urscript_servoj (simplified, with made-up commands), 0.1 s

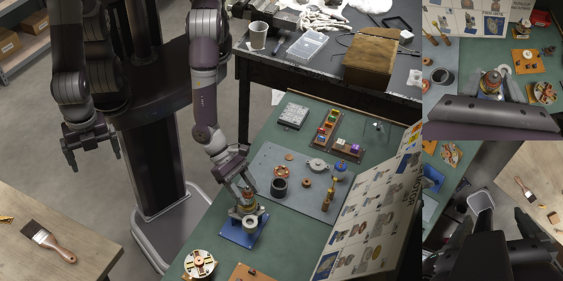R joints 33 -1 4 128 0 49 -17, 284 -333 354, 0 0 -100, -26 -97 0, 94. L joints -40 24 59 78 -111 35 -25, 482 -9 141, 70 12 -71, 17 -99 0, 48. Torso joints 846. Base. Camera 1002 -486 1119, -56 39 -73, 60 80 -4
right: servoj([0.5687, -0.0242, 0.0639, 2.2418, -0.0037, 0.8614, -0.3019])
right: rq_move(0)
left: servoj([-0.6999, 0.4172, 1.0236, 1.3697, -1.9302, 0.6133, -0.4391])
left: rq_move(124)
set_torso([0.846])
set_base([0.000, 0.000, 0.0000])

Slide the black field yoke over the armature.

right: servoj([0.5688, -0.0251, 0.0639, 2.2426, -0.0037, 0.8613, -0.3021])
left: servoj([-0.6981, 0.3724, 1.0022, 1.4141, -1.9036, 0.6053, -0.4738])
set_base([0.000, 0.000, -0.0002])
